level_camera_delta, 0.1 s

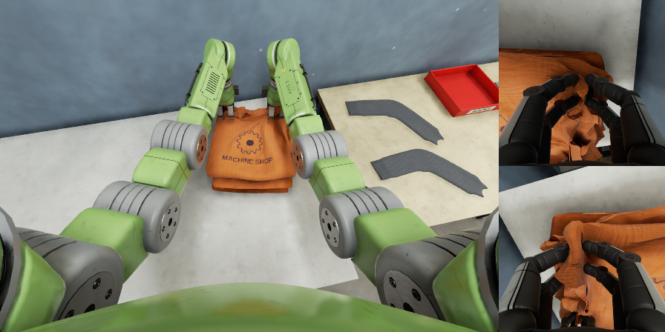R 93 675 560, 0 100 5, 1 5 -100, 3, tips 19 -11 144, 18 8 143, -18 9 144, -18 -9 143. L -84 684 571, 0 100 5, -1 -5 100, 7, tips 19 11 147, 18 -12 147, -18 -13 147, -18 11 147. Base. Head 0 63. Camera 774, 0 89 45, 100 0 0

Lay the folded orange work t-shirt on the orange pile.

R501500501500500500497t500511496i500485493m500484493r500515493 L500500501500500500493t500495500i500506499m500506499r500493499 B500500500
